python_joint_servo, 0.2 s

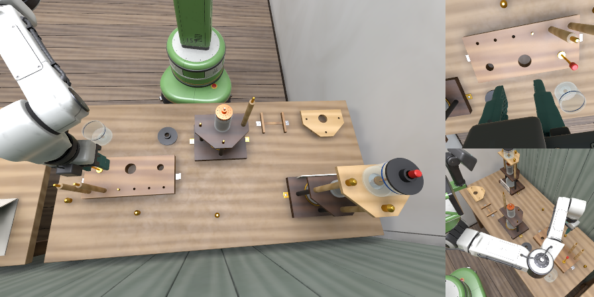R joints 54 84 -91 96 85 -89 34, 891 -127 1005, 0 1 -100, 14 -99 -1, 36. Torso joints 475. Base. Camera 993 180 1541, -31 4 -95, -7 100 7
arm.servo_j([0.937, 1.471, -1.595, 1.674, 1.476, -1.552, 0.601])
arm.gripper.move(0.036)
torso.move(0.475)
base.move(0.000, 0.000, 0.000)

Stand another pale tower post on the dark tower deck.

arm.servo_j([0.915, 1.448, -1.612, 1.488, 1.455, -1.515, 0.441])
